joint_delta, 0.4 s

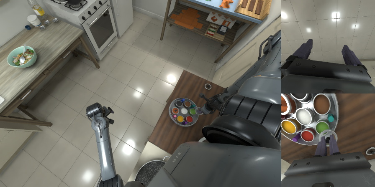R joints -38 93 -61 113 9 -20 -86, 1 -489 103, 0 0 -100, -10 -100 0, 14. L joints 13 -6 -29 82 12 -96 18, 462 33 149, 0 0 -100, 0 100 0, 94. Torso joints 693. Base. Camera 199 -40 940, 25 -26 -93, -72 -69 0

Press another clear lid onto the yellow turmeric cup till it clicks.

R558430554590378351511494 L500500501500500500500500 B500500500
